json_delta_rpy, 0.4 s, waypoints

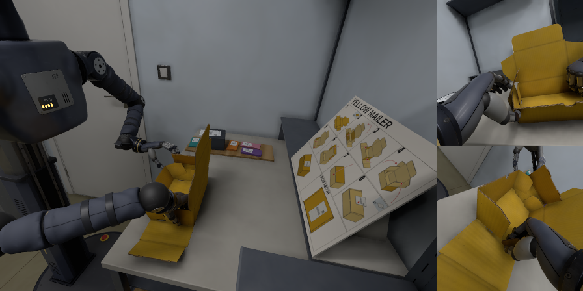R 538 -62 19, 21 4 -98, -16 99 1, 0, tips 15 39 124, 21 53 125, 3 53 126, -13 50 121, -29 49 110. L 409 165 85, 73 -27 -63, -69 -32 -66, 59, tips 15 -12 125, 20 -86 126, 4 -87 125, -13 -88 122, -27 -90 109. Base. Camera 746 -518 564, -16 87 -47, 98 21 4

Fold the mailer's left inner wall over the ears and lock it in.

{"right": {"position": {"x": -0.8, "y": -2.4, "z": -7.4}, "rotation": {"roll": -0.3, "pitch": 0.4, "yaw": -0.2}, "thumb": {"thumb_x": 3.1, "thumb_y": 11.0, "thumb_z": -4.0}, "index": {"index_x": -1.0, "index_y": -4.0, "index_z": -2.0}, "middle": {"middle_x": 0.4, "middle_y": -1.2, "middle_z": -0.7}, "ring": {"ring_x": 0.6, "ring_y": -3.8, "ring_z": -1.6}, "little": {"little_x": 0.4, "little_y": -0.6, "little_z": -0.2}}, "left": {"position": {"x": 18.2, "y": -18.4, "z": 1.2}, "rotation": {"roll": 2.7, "pitch": -0.8, "yaw": -1.6}, "grip": 0.44, "thumb": {"thumb_x": 0.0, "thumb_y": -7.1, "thumb_z": -0.9}, "index": {"index_x": 0.9, "index_y": 9.9, "index_z": -0.3}, "middle": {"middle_x": 0.0, "middle_y": 10.5, "middle_z": -0.6}, "ring": {"ring_x": 0.0, "ring_y": 14.8, "ring_z": 0.0}, "little": {"little_x": 0.1, "little_y": 14.1, "little_z": 0.7}}, "base": {"forward": 0.1, "left": 0.1, "turn_left": 0.0}}
